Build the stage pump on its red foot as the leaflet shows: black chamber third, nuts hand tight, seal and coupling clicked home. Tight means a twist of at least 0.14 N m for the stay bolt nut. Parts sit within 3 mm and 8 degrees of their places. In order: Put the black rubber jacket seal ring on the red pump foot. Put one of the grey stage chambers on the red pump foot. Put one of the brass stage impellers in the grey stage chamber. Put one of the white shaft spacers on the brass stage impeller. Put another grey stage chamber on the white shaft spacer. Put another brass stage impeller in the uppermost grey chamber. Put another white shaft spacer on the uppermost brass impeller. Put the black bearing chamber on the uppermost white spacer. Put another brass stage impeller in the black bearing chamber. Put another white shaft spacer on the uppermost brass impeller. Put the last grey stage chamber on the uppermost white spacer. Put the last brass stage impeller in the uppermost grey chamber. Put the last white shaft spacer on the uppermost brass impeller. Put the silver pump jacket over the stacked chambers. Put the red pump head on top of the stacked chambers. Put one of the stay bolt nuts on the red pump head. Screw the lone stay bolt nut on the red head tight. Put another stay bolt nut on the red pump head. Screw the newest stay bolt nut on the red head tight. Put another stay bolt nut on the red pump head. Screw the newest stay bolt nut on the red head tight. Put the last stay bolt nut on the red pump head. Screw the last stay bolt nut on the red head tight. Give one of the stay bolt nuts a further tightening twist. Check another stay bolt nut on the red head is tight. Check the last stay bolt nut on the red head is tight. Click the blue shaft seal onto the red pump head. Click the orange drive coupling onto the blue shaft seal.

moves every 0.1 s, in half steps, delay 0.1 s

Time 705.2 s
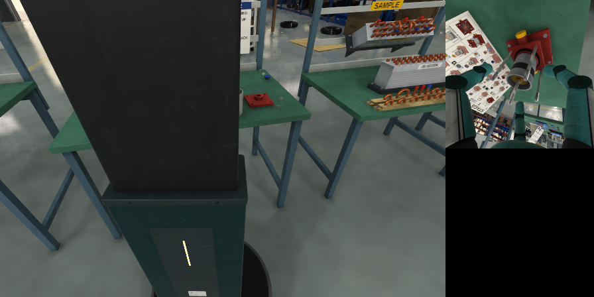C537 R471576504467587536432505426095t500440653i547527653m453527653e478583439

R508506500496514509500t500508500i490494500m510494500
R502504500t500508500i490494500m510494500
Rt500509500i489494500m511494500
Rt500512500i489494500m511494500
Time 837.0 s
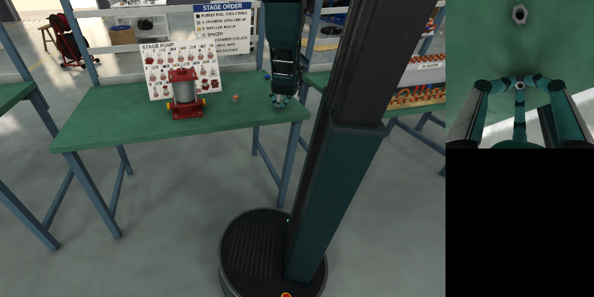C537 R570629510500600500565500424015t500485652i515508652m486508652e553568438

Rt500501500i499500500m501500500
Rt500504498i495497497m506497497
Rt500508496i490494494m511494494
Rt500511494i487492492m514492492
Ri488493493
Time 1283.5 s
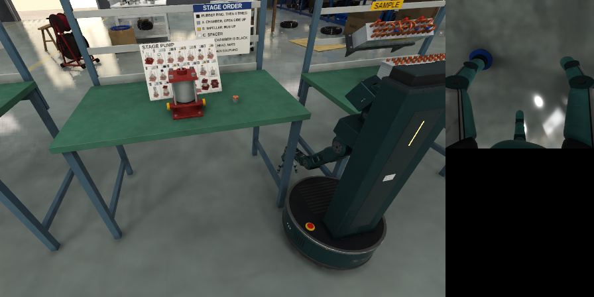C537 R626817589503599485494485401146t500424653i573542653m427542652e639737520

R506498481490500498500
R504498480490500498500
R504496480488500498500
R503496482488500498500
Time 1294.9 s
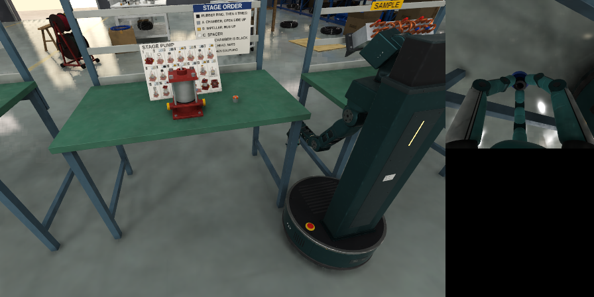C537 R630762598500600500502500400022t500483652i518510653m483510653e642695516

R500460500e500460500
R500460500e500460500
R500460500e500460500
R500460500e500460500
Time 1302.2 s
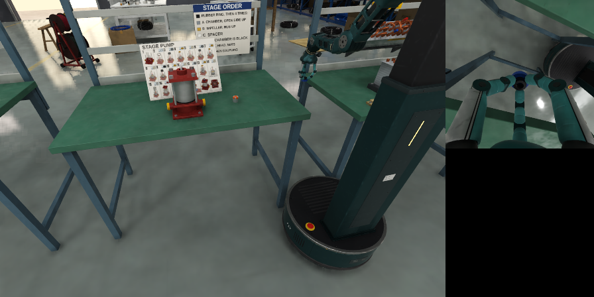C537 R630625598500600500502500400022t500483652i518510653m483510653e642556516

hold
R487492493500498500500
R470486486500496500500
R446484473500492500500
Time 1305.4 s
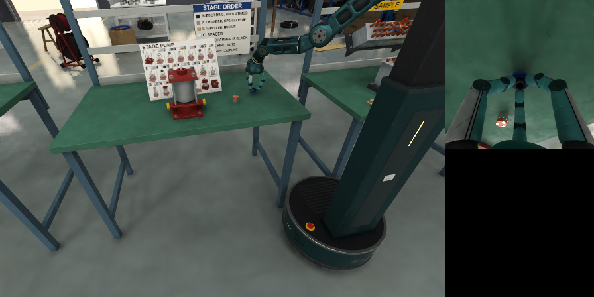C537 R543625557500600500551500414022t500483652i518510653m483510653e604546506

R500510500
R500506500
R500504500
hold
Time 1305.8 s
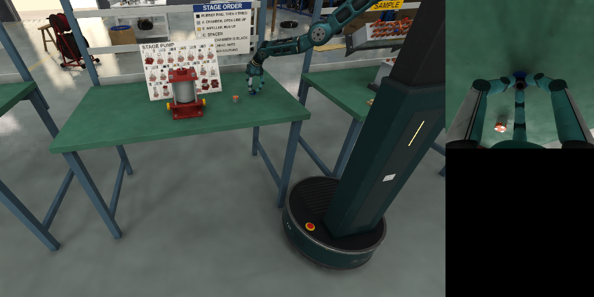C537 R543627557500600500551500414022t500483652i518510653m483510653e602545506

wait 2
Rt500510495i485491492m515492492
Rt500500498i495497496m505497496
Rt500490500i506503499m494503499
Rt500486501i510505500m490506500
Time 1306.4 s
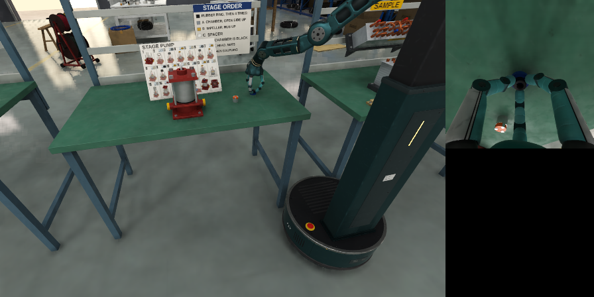C537 R543627557500600500551500414022t500482651i518510653m483510652e602545506

Rt500488501i511506501m489506501
Ri506503501m494503501
Rt500499500
hold
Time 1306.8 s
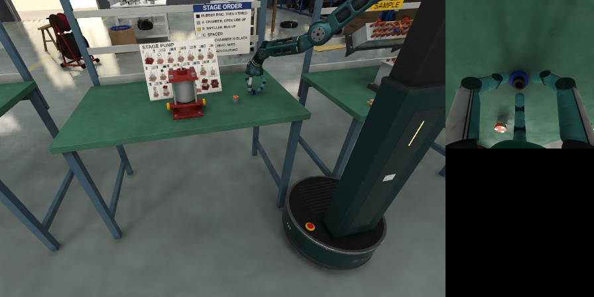C537 R543627557500600500551500414046t500468652i527516652m473516652e602545506

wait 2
R500488500
R500474500
R502466500
R502464500
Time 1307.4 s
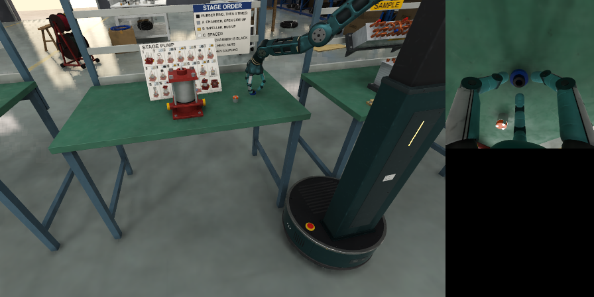C537 R543624557500600500551500414046t500469652i527516653m473516653e603546506

R502476500
hold
hold
R498500500
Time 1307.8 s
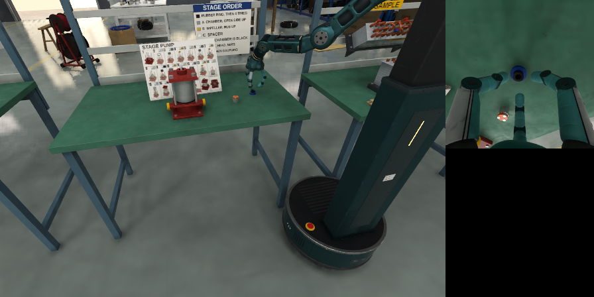C537 R543620557500600500551500414046t500469652i527516653m473516653e605548505

hold
hold
R500488500
R500478500
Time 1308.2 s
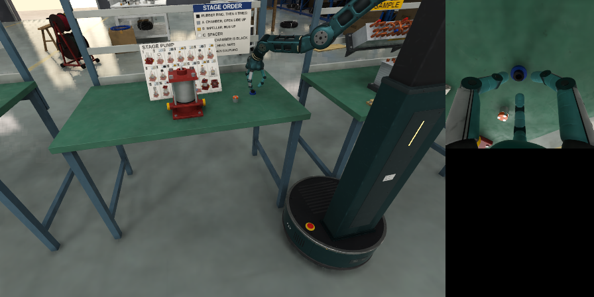C537 R543619557500600500551500414046t500469652i527516653m473516653e605548505

R500470500
R502470500
R502482500
R500494500
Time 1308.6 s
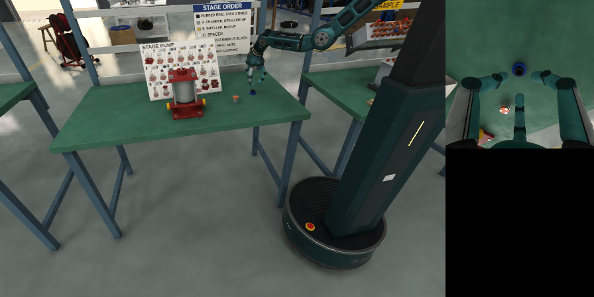C537 R543613557499600500551501414046t500469652i527516653m473516653e606549504

R500500500
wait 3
Rt500505502i501501500m499501500
Rt500509500
Rt500517493
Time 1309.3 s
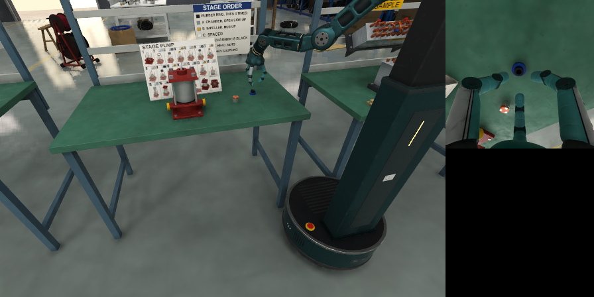C537 R543613557500600500551500414046t500470653i527516653m473516653e606549504

Rt500517493
Rt500516491
Rt500515490
Rt500514489
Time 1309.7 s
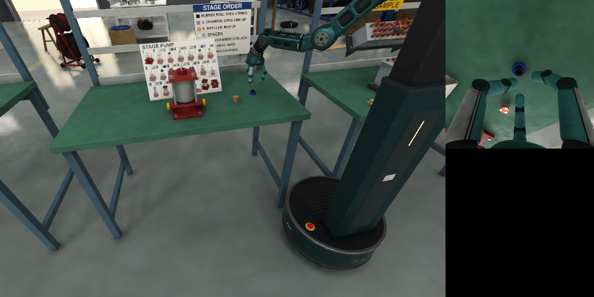C537 R543613557500600500551500414034t500490646i528516653m472516653e606549504

Rt500512491
Rt500510493
Rt500508495
Rt500510488
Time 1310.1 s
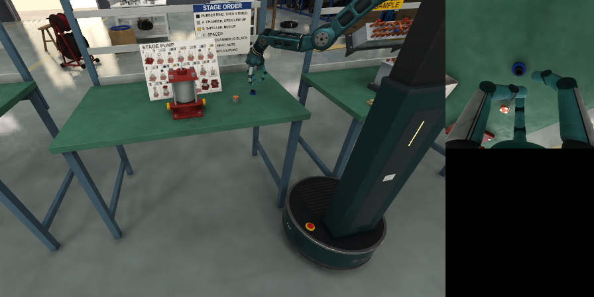C537 R543613557500600500551500414032t500508634i528516653m472516653e606549504

Rt500510491
R500496500t500509491
R506484501t500509490
R515466505502504502500t500508491
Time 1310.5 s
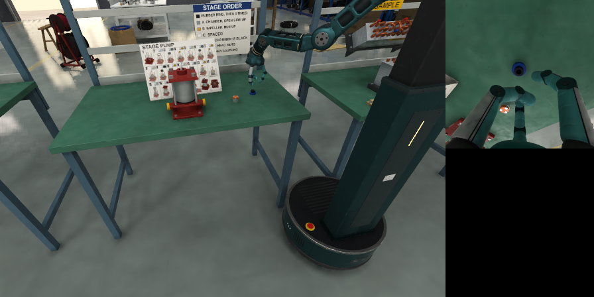C537 R543613557500600500551500414040t500520622i528516653m472516653e606549504

R538442513504508509500t500505493
R559422519507512516500t500503495
R583410524508516520500
R593406526508518524500t500501497
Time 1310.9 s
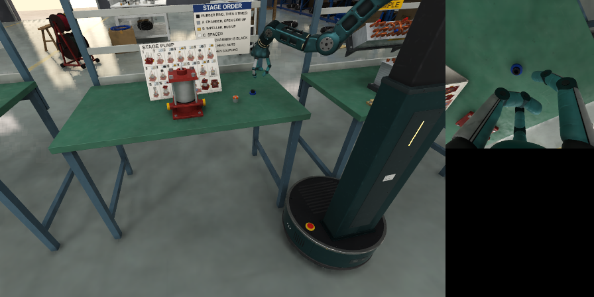C537 R550602560493600504547506412045t500528612i528516653m472516653e614555501

R598406529508518524500t500500497
R598408529508518524500t500500497
R594412528508516524500t500500497
R587420525506516523500t500501497
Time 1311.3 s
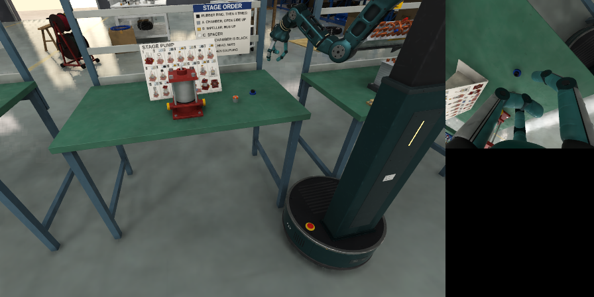C537 R570582565477596512532520407046t500528608i528516653m472516653e627561499

R568440519505512517500
R544460513502508511500
R519482508t500500501
hold
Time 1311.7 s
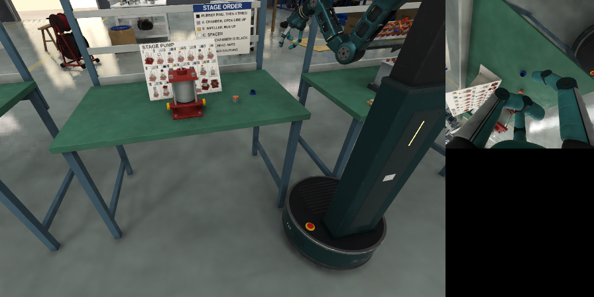C537 R584568569465592518521527406047t500529605i528516653m472516653e634563499

R500500502500500500500
hold
hold
B492500500
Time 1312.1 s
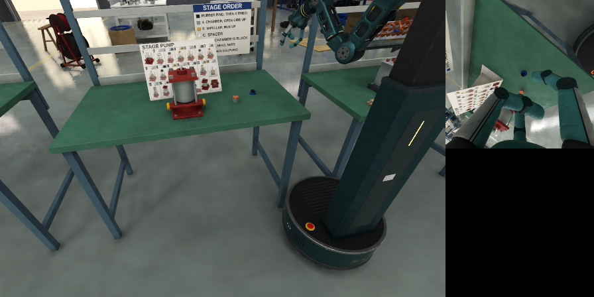C537 R585568570465592519520527406047t500529606i528516653m472516653e634563500

B477500500
B462500500
B453500500
B452500500
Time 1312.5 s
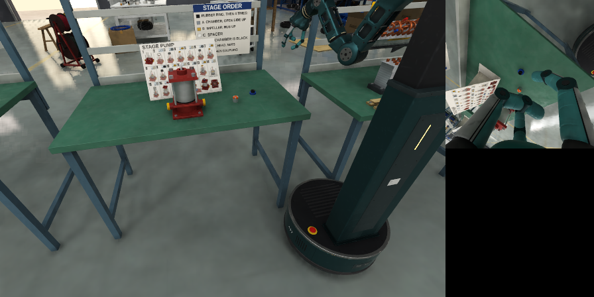C537 R586568563465592518520526406047t500529606i528516653m472516653e636563491

B460500499
B476500499
B492500501
B500500507
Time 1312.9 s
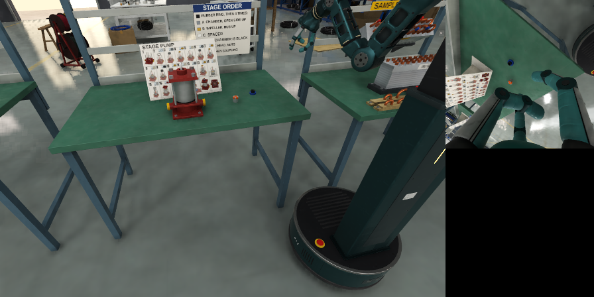C537 R590567544464591519520528406047t500529606i528516653m472516653e639563475

B500500514
B498500523
R500494488 B497500531
R500496490 B497500538
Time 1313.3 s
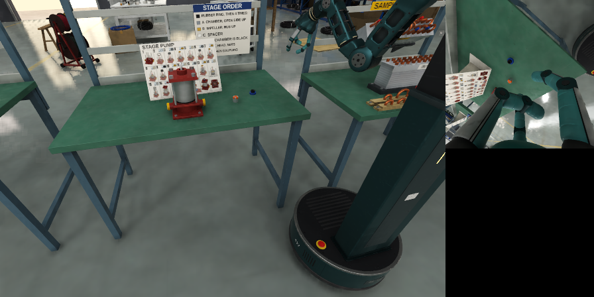C537 R585568543464592517524527407047t500529606i528516653m472516653e637563474

B496500545
B495500551
R497502504 B495500558
B495500564
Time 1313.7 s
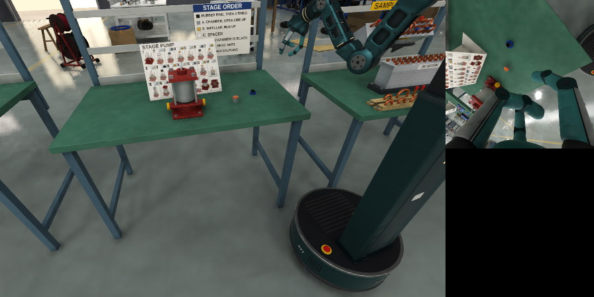C537 R572568530462592513535527410047t500529606i528516653m472516653e632563469

B494500569
B493500573
B493500577
R500500500 B493499581
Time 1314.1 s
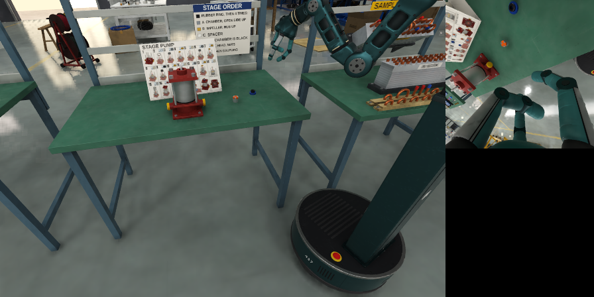C537 R554568508460592505552527419047t500529606i528516653m472516653e625563461

B493499583
B493499585
B493499586
R502500500500498500500 B492499586
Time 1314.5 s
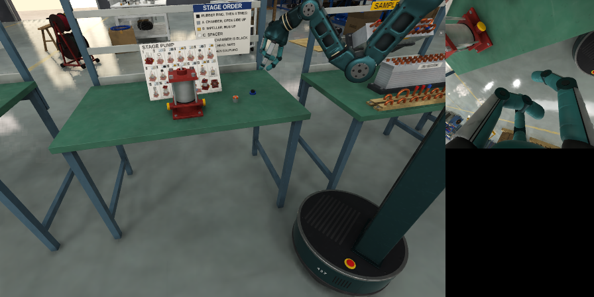C537 R538568478460592495570527434047t500529606i528516653m472516653e619563448

B492499585
B493499584
B493499582
B493499580
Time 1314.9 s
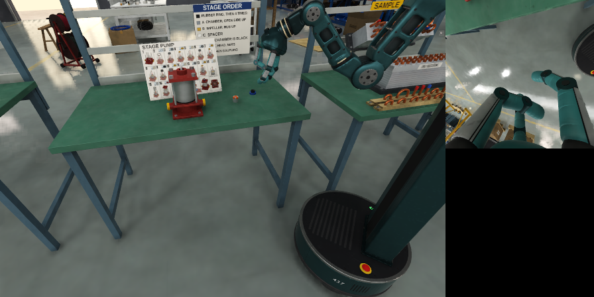C537 R531568443463592485585527454047t500529606i528516653m472516653e616563435

B493499575
B494499571
B494499566
B495499561
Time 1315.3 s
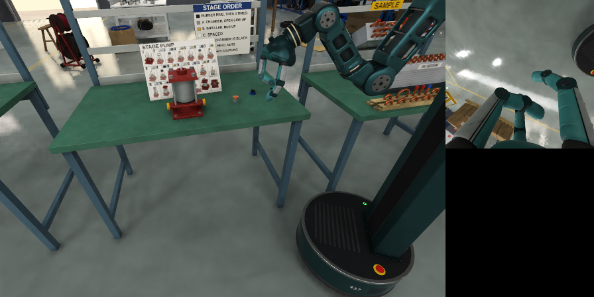C537 R532568411467592477593527475047t500529606i528516653m472516653e617563422

B495500554
B496500548
R500500502 B497500542
B497500535
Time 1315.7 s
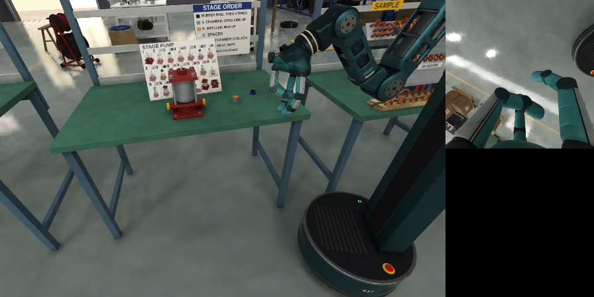C537 R537568388471592472596527490047t500529606i528516653m472516653e619563413

R498500502500502500500 B498500527
B498500519
B499500511
R499500504 B501500504
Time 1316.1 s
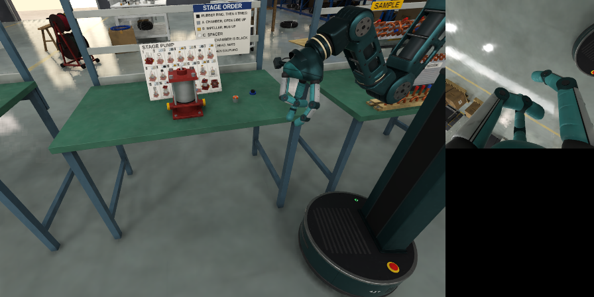C537 R541568377474592470596527498047t500529606i528516653m472516653e620563409

B507500501
B515500502
R496502499 B525500504
B534500506
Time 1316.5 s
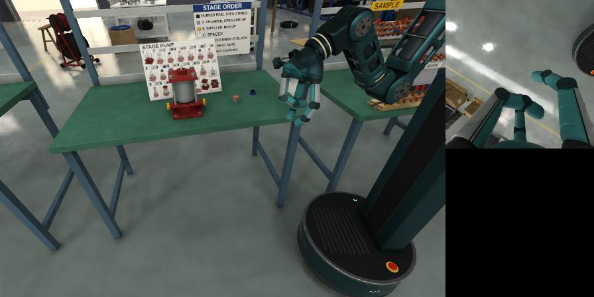C537 R539567377473592470596527498047t500529606i528516653m472516653e618563409

B542500507
B550500509
B556500510
B561500510
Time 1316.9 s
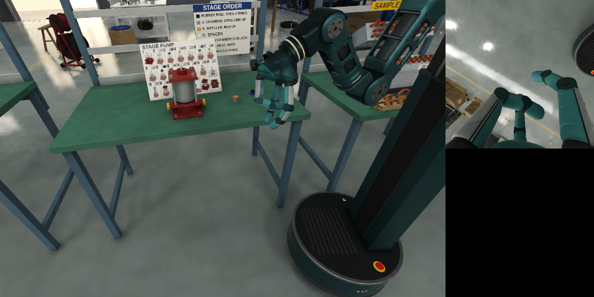C537 R522567375474592470596527500047t500529606i528516653m472516653e601563409

B565501511
B570501512
B572501510
B572500509
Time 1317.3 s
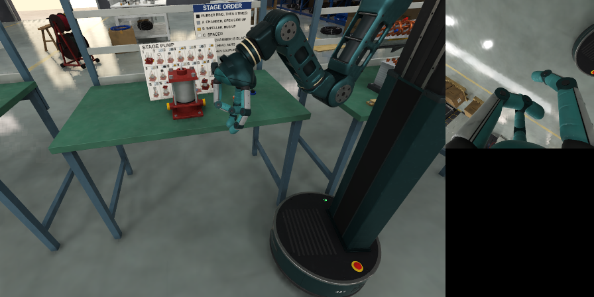C537 R496567371475592469596527503047t500529606i528516653m472516653e574563407

B571501510
B570501511
B567501510
B563500508
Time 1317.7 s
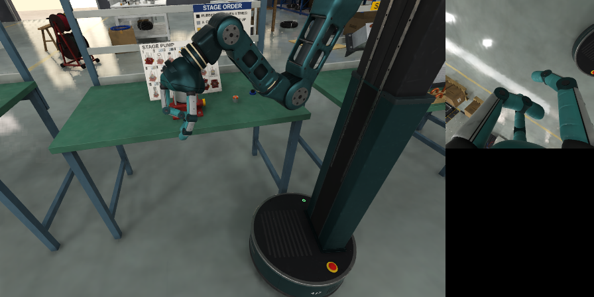C537 R467568366476592468596527506047t500529606i528516653m472516653e544563405

B557500508
B551500508
B544500508
B536500506
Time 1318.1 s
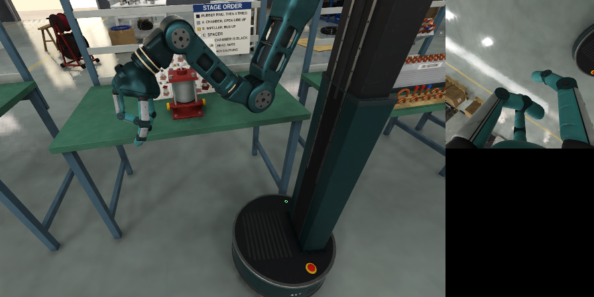C537 R444568362477592467596527508047t500529606i528516653m472516653e520563402

B527500504
B519500503
B509500501
B502500497
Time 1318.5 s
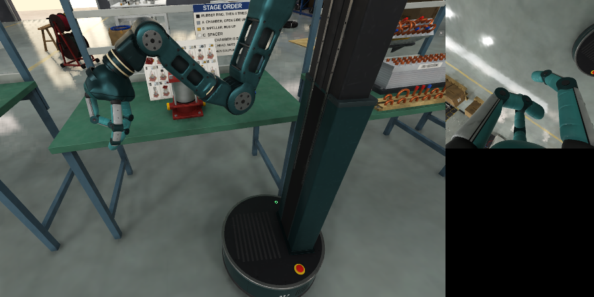C537 R432568359478592467596527510047t500529606i528516653m472516653e508563401

B499500490
B500500482
B500500475
R496502501 B500500468
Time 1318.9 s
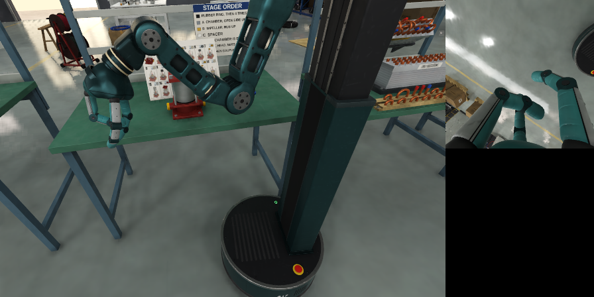C537 R431567362477592468596527508047t500529606i528516653m472516653e507563402

B499500462
B499500455
R504498503 B500500449
R502498502 B500500443
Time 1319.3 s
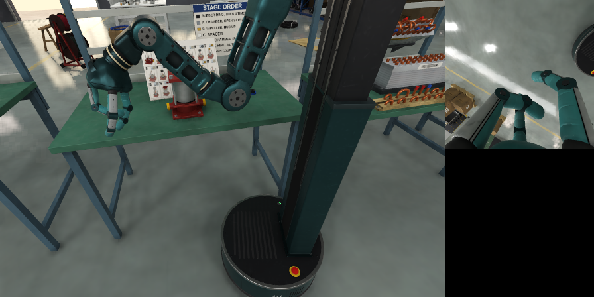C537 R426568376474592470596527497047t500529606i528516653m472516653e506563407

B500500438
B499500433
R500500502 B499500428
B499500424
